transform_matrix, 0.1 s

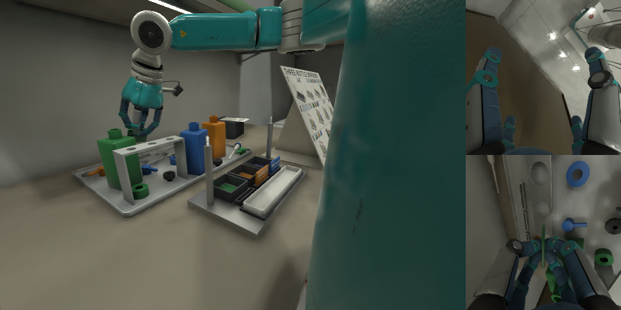R 547 -352 114, 41 4 -91, -59 78 -23, 4, tips 0 -9 123, 8 0 124, 0 9 122, -9 0 122. L 358 397 277, 0 0 -100, 0 -100 0, 126, tips 0 73 123, 73 0 123, 0 -73 123, -73 0 123. Base. Head -60 20. Camera 123 -81 218, 47 -81 -35, -86 -51 0
right matrix: -0.700 -0.587 0.406 0.547 -0.629 0.777 0.039 -0.352 -0.338 -0.228 -0.913 0.114; gripper: 0.004; thumb: 0.000 -0.009 0.123; index: 0.008 0.000 0.124; middle: 0.000 0.009 0.122; ring: -0.009 0.000 0.122
left matrix: 1.000 0.000 -0.002 0.358 0.000 -1.000 0.000 0.397 -0.002 0.000 -1.000 0.277; gripper: 0.126; thumb: 0.000 0.073 0.123; index: 0.073 0.000 0.123; middle: 0.000 -0.073 0.123; ring: -0.073 0.000 0.123
base: 0.000 0.000 0.000
head: -1.039 0.357

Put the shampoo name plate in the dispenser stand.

right matrix: -0.704 -0.590 0.395 0.499 -0.634 0.773 0.024 -0.356 -0.320 -0.234 -0.918 0.130; gripper: 0.000; thumb: 0.000 0.003 0.116; index: -0.009 0.000 0.113; middle: 0.000 -0.007 0.113; ring: 0.005 0.000 0.113
left matrix: 1.000 0.000 -0.001 0.358 0.000 -1.000 0.000 0.397 -0.001 0.000 -1.000 0.277
